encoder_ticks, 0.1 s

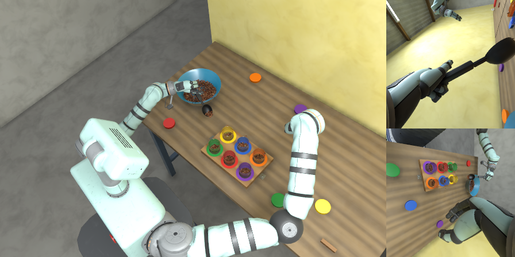R joints 82 54 -40 77 120 -105 -50, 616 -215 328, 61 -20 -77, -23 88 -41, 26, tips 13 20 104, 17 59 105, 4 59 105. L joints 16 30 11 105 90 -41 -65, 573 298 200, 88 -10 -47, -29 67 -69, 0, tips 55 -80 66, 19 -34 51, 4 -35 46. Torso joints 266. Base. Camera 58 -500 1292, 26 49 -83, 76 -63 -13
2978,2657,1596,2925,3408,855,1480,26,13,20,104,17,59,105,4,59,105,2229,2385,2172,3247,3069,1579,1312,0,55,-80,66,19,-34,51,4,-35,46,266,0,0,2048

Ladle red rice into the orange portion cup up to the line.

2977,2656,1596,2925,3407,856,1479,26,12,20,105,17,59,105,4,59,105,2197,2345,2125,3336,3011,1560,1355,0,54,-80,67,20,-36,48,4,-39,44,266,0,0,2048
